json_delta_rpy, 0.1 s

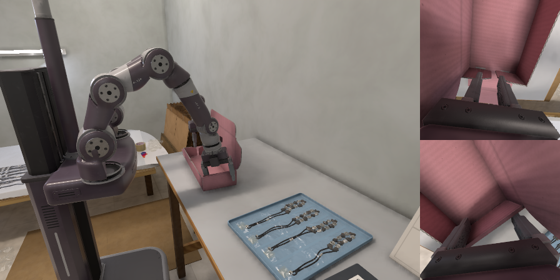R 470 -145 40, 20 -4 -98, 91 -35 20, 89. L 459 181 71, 0 1 -100, -100 -2 0, 35. Base. Camera 230 -939 503, 23 91 -34, 97 -26 -3

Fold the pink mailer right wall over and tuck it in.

{"right": {"position": {"x": -2.1, "y": 4.0, "z": 6.0}, "rotation": {"roll": 0.5, "pitch": 1.0, "yaw": 1.7}, "grip": 0.94}, "left": {"position": {"x": -0.8, "y": 22.2, "z": 5.2}, "rotation": {"roll": 0.0, "pitch": -0.1, "yaw": -1.0}, "grip": 0.62}}
